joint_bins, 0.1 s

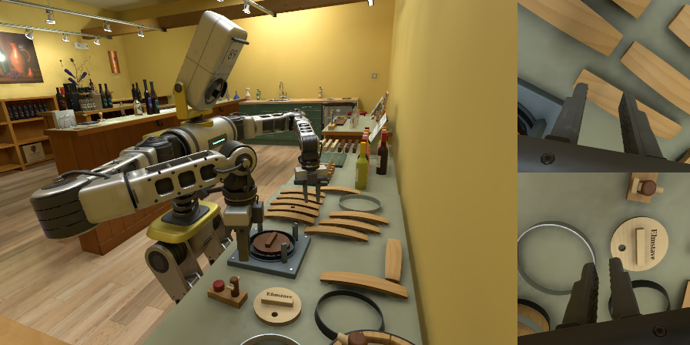R joints 89 79 -80 127 95 -97 34, 330 -310 203, 0 0 -100, -26 97 0, 13. L joints 91 53 -99 122 83 -83 1, 372 192 123, 4 3 -100, 93 35 5, 32. Torso joints 418. Base. Camera 571 -791 554, -36 88 -31, 93 37 -5

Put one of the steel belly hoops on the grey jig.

128 128 128 128 128 128 128 30 127 138 129 115 128 129 116 74 128 128 128 128
